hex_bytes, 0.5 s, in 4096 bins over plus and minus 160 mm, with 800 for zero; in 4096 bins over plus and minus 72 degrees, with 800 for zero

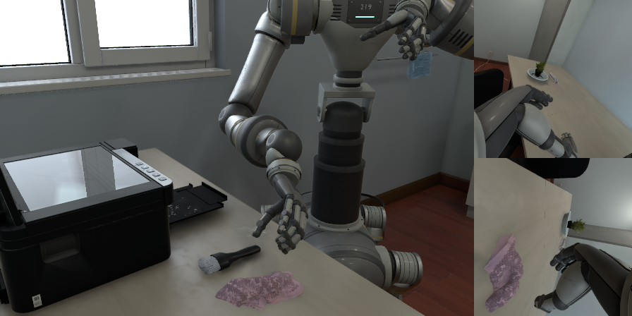R 60 351 592, -59 61 -52, 64 -4 -77, 54, tips 13 6 105, 18 73 105, 3 73 105, -10 73 102, -23 75 92. L 269 28 750, -83 46 -32, -40 -8 91, 81, tips 13 10 103, 18 -89 104, 3 -89 105, -11 -90 102, -24 -88 86. Camera 462, 0 33 95, 100 0 0

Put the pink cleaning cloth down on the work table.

7787C17278008008003D27FF7F38008008108008008108008008108007FD8247F2800801800800800800000800800800800800800800800800800800800800800800
